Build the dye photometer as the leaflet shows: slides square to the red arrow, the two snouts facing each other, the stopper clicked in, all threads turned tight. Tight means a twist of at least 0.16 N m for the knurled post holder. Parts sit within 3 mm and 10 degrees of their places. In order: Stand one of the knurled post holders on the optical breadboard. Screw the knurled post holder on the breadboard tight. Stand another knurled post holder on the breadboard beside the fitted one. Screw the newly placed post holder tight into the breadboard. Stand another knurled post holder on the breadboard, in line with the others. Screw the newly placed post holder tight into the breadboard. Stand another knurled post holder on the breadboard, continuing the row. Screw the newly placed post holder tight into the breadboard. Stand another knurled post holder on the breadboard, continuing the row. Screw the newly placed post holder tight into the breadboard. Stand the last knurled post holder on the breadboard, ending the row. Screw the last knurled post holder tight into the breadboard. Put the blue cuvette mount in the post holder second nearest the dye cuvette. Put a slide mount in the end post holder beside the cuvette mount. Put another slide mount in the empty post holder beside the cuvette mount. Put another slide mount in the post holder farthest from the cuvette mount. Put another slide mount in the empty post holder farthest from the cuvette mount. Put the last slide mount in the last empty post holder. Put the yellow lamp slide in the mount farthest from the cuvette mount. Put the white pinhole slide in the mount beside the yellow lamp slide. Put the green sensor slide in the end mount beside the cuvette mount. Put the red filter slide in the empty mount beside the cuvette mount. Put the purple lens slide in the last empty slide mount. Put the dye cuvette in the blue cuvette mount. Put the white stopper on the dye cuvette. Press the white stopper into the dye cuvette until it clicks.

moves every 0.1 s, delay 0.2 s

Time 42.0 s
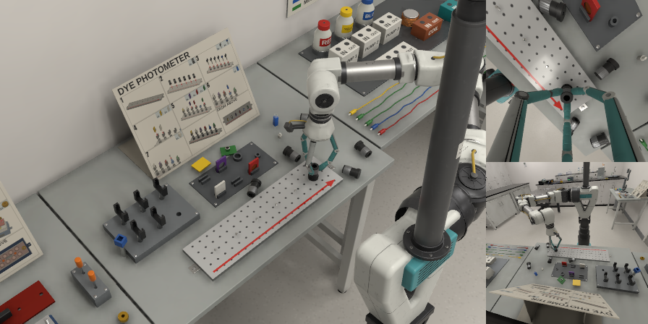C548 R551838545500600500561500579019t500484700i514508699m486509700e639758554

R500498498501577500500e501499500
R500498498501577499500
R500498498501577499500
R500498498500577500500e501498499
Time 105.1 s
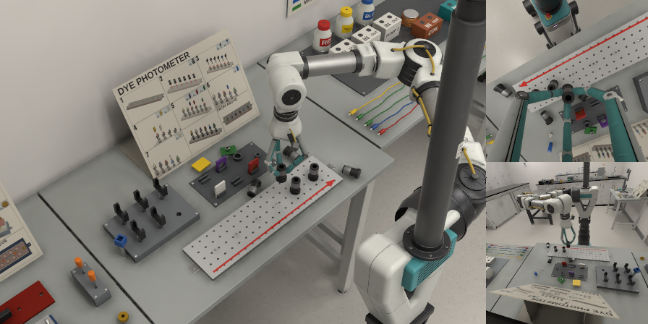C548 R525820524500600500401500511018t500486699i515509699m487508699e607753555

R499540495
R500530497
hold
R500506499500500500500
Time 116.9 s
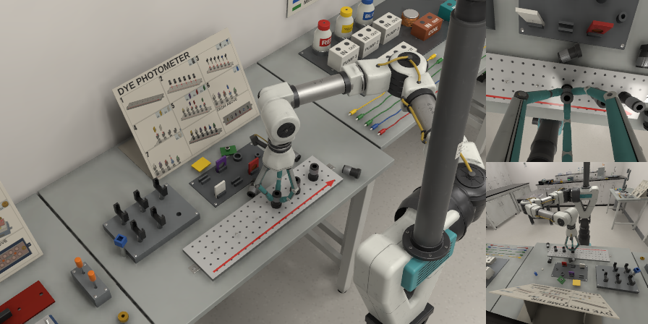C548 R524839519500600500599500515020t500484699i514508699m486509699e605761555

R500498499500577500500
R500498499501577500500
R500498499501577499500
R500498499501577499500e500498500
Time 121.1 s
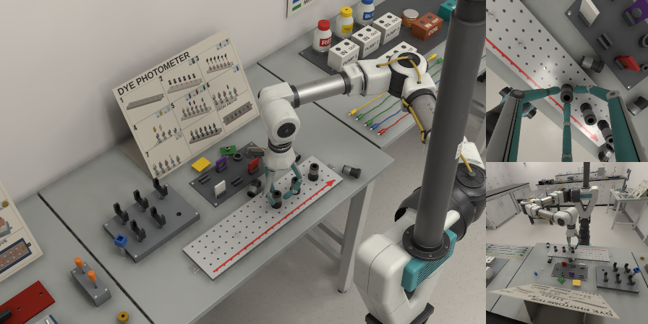C548 R524838520500600500533500595033t500477699i520511699m480512699e605761556

R500499498500424500500
R500499498500424500500
R500499499500423500500
R500499499500423500500
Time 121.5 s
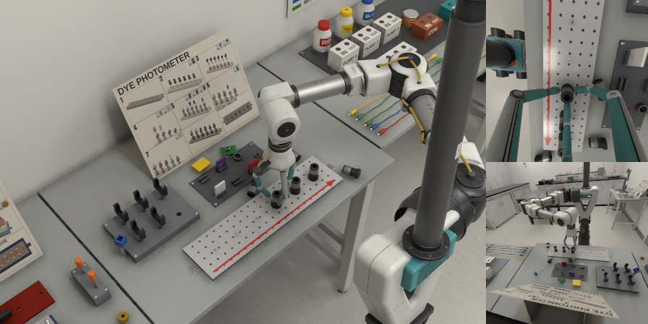C548 R524838519500600500452500588033t500477699i520511699m480512699e605761555

R500499499500424500500e501500500
R500499499500428500500
R500499498500447500500
R500499499500469500500
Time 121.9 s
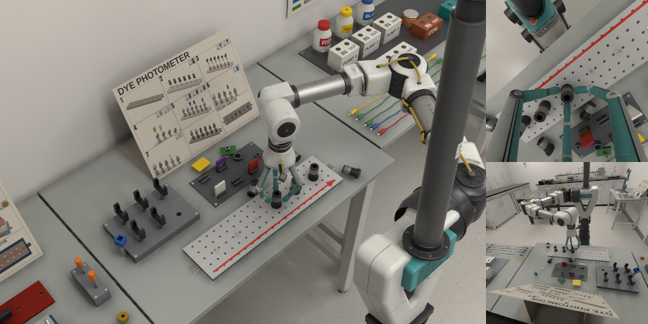C548 R524838520500600500403500524033t500477699i520511699m480512699e605762556

hold
hold
hold
hold
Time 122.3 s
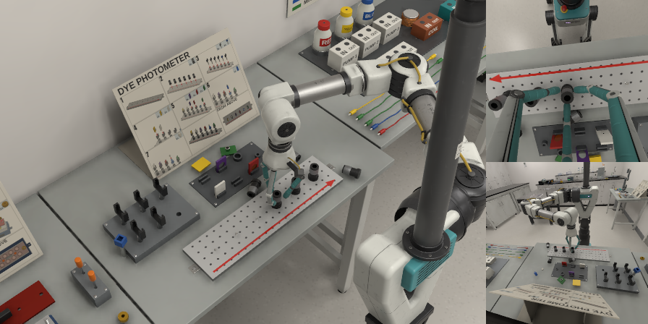C548 R524838520500600500401500488033t500477699i520511699m480512699e605762556

Rt500502500i498499500m502499500
Rt500504500i496498500m504498500
R499499498500501500500t500504500i496498500m504498500
R499499498500502500500t500504500i496498500m504498500
R500499498500503500500t500504500i496498500m504498500
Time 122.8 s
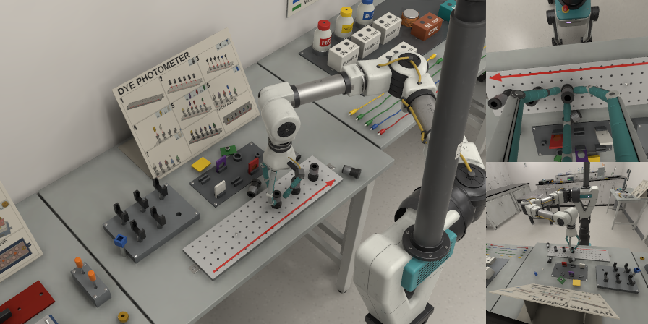C548 R524838520500600500401500488027t500480699i517510699m483510699e605762556

R500499499500507500500t500504500i496498500m504498500
R500499499500526500500t500501500i498499500m501499500
R500499499500547500500t500506498i492495497m507495497
R500499499501565500500t500511496i485492494m514491494e501499500
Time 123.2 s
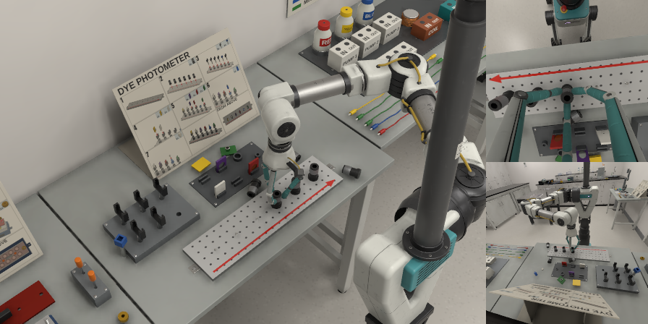C548 R524838520500600500400500493022t500483700i515509700m485509700e605762556

R500499499501573500500t500511496i483494494m514490494
R500498499501576500500
R500498499500576500500i482495494m513489495
R500498499500577500500t500510496m514489494e501498500
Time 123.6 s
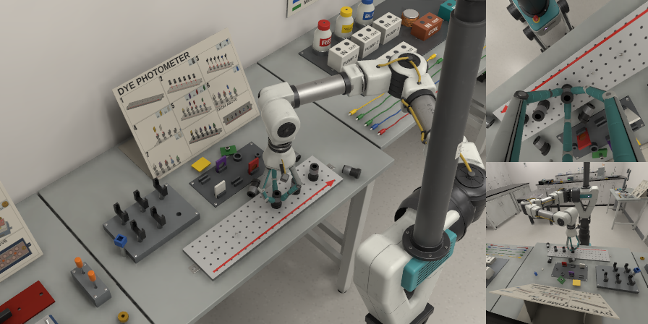C548 R524839519500600500417500556019t500485699i515506699m487509699e605762555

R500498499500577500500t500512496i480495493m515488493
R500498499500577500500
R500498499500577500500
R500498499500577500500
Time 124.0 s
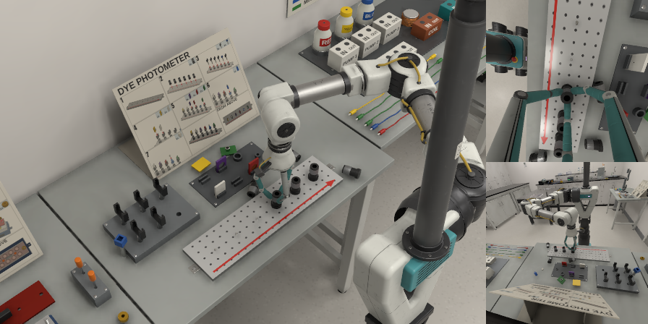C548 R524839519500600500485500599019t500485698i514507699m487509699e605761556

R501498499501577499500e501498500
R501498499501577499500
R501498498501577499500
R501498498500577500500
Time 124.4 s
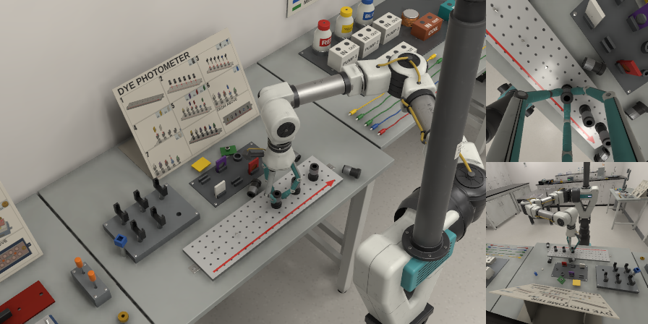C548 R524839520500600500563500577019t500484699i514507699m486508699e605761555

R501498498500577500500e502499500
R500498498500577500500i481496493
R500498498501577500500
R500498498501577500500
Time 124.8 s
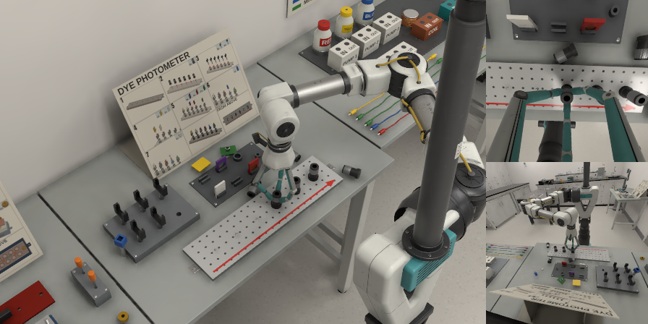C548 R524839520500600500600500505019t500484699i514507699m486508699e605761555

R500498498501577500500e500498500
R500498498500577500500
R500498498500577500500
R500498498500577500500
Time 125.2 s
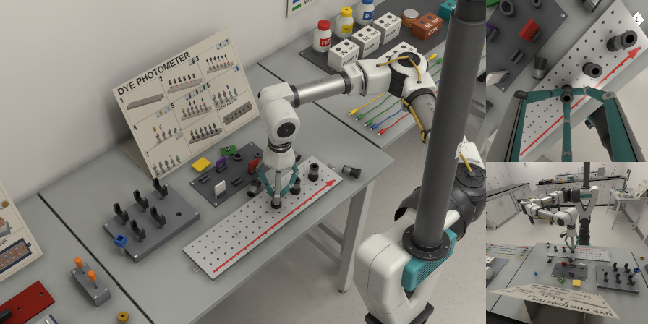C548 R524839520500600500570500429019t500485698i513508699m486508699e605760555

R499498498500577500500e501498500
R499498498500577500500
R499497499500577500500
R499497499500577500500
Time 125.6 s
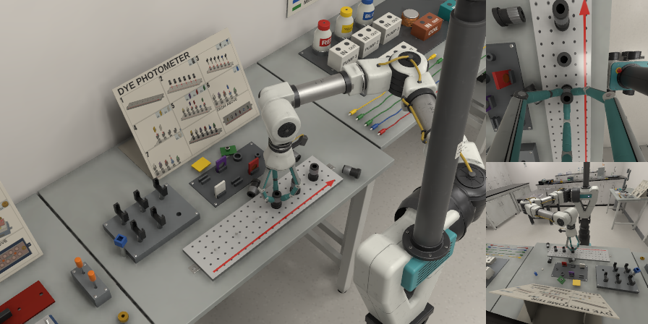C548 R524839520500600500495500400019t500485698i513508699m486508699e605760555

R499498499500573499500t500511497m518489493
R499498499500554499500
hold
R499497499500513500500
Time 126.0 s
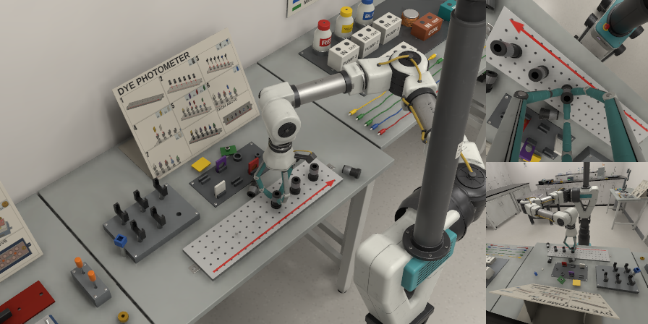C548 R524839519500600500424500435019t500485699i513508699m486508699e605760555

hold
hold
Ri481496493
Rt500508497i485497495m513492495
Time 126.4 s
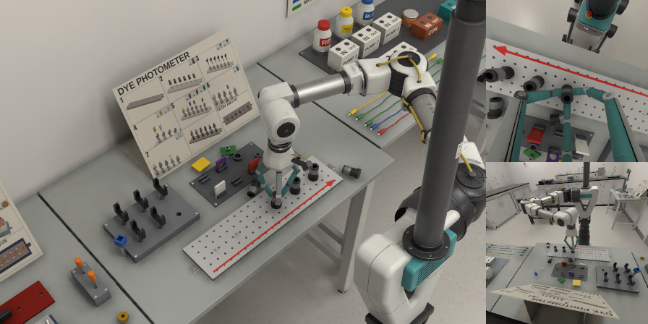C548 R524839519500600499413500450019t500485699i513508699m486508699e605760555

Rt500503499i495499498m505497498
R500498499501498500500t500499500i501500500m499500500
R500498499501495500500t500499500i501501500m499501500
R500498499500489500500t500498500i501501500m498501500e502497500
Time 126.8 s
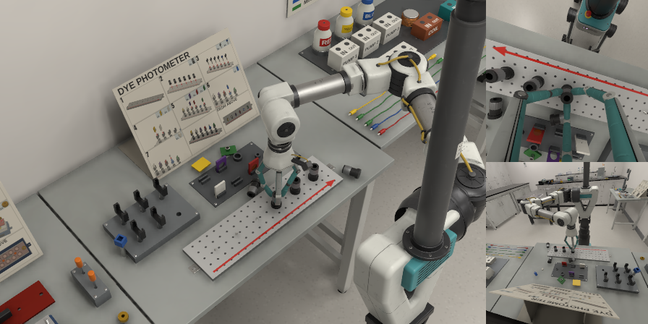C548 R524839519500600500413500450021t500483699i515508699m485509699e605760555

R500499499500471500500t500498500i501501500m498501500
R500499499500451500500t500495500i504503500m496502500
R500499499500435500500
R500499499500428500500i503502500
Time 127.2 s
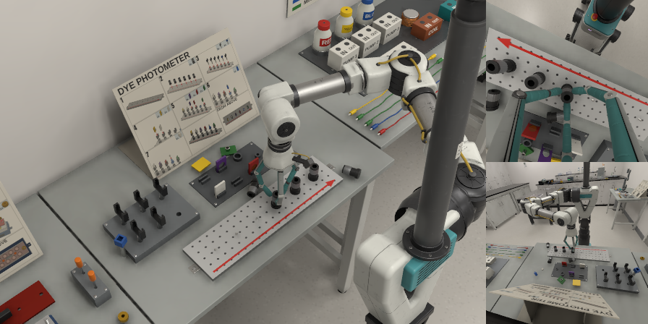C548 R524838520500600500429500430027t500480699i517510699m482510699e605760555

R500499499500426500500
R500499498500425500500e503501501
R500499498500424500500
R500499498500424500500
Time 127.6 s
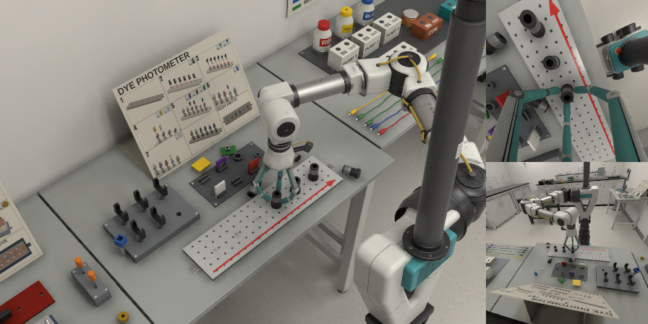C548 R524838520500600500499500400033t500477699i520512699m480511699e605761555

R500499499500424500500
R500499499500424500500e501501500
R500499499500424500500
R500499499500428500500
